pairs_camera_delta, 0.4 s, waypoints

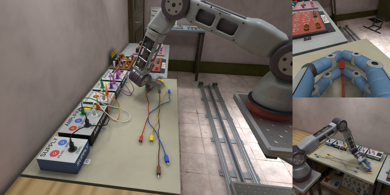R 66 -111 1182, 41 -4 91, 89 23 -39, 0, tips 18 -4 146, 18 7 146, -18 10 147, -18 -7 146. Base. Camera 514, 2 -87 -49

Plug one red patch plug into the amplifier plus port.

position x=+0 y=-5 z=-3 rotation rx=-2.8 ry=-0.9 rz=+1.6 thumb thumb_x=+0 thumb_y=+13 thumb_z=-7 index index_x=+0 index_y=-20 index_z=-10 middle middle_x=+0 middle_y=-23 middle_z=-12 ring ring_x=+0 ring_y=+20 ring_z=-11 | base forward=+0 left=+0 turn_left=+0.0
